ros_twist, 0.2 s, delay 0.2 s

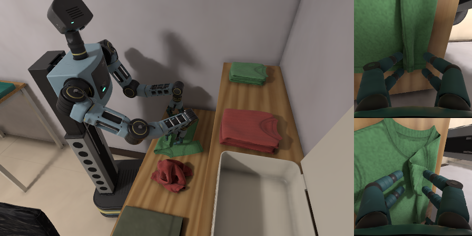R 435 -72 41, -47 12 -87, -84 23 49, 36, tips 18 -26 131, 19 26 131, -19 26 131, -19 -26 131. L 451 152 32, -15 4 -99, -95 26 16, 36, tips 19 26 131, 19 -27 131, -19 -26 131, -19 27 131. Base. Camera 494 -855 921, -2 74 -67, 100 -1 -5

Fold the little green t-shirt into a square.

right_twist: {linear: {x: 0.000, y: 0.000, z: 0.000}, angular: {x: 0.00, y: 0.00, z: 0.00}}
right_gripper: {position: 0.036}
right_thumb: {thumb_x: 0.000, thumb_y: 0.000, thumb_z: 0.000}
right_index: {index_x: 0.000, index_y: 0.000, index_z: 0.000}
right_middle: {middle_x: 0.000, middle_y: 0.000, middle_z: 0.000}
right_ring: {ring_x: 0.000, ring_y: 0.000, ring_z: 0.000}
left_twist: {linear: {x: 0.000, y: 0.000, z: 0.000}, angular: {x: -0.01, y: -0.01, z: 0.00}}
left_gripper: {position: 0.036}
left_thumb: {thumb_x: 0.000, thumb_y: 0.000, thumb_z: 0.000}
left_index: {index_x: 0.000, index_y: 0.000, index_z: 0.000}
left_middle: {middle_x: 0.000, middle_y: 0.000, middle_z: 0.000}
left_ring: {ring_x: 0.000, ring_y: 0.000, ring_z: 0.000}
cmd_vel: {linear: {x: 0.000, y: 0.000}, angular: {z: 0.00}}
